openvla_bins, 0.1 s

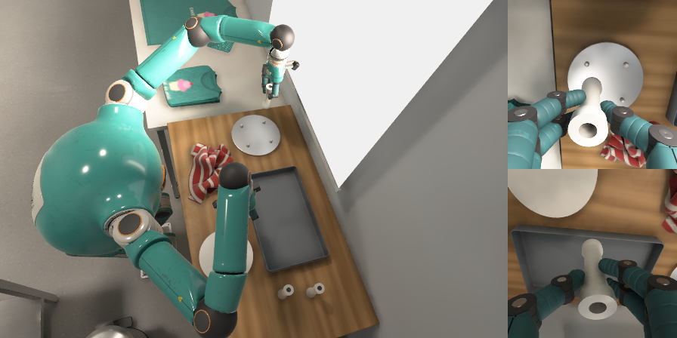R -12 107 922, 13 37 92, -41 -82 39, 13, tips 0 -15 145, 12 14 147, -12 16 147. L 55 -272 1123, -12 47 87, 24 87 -44, 12, tips 0 15 145, 12 -15 146, -12 -14 146. Base. Camera 1059, 11 -47 -87

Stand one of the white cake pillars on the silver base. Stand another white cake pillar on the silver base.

128 128 128 128 128 128 0 128 128 128 128 128 128 128 128 128 135 130 120 128 128 128 0 128 128 128 128 128 128 128 128 128 128 128 128
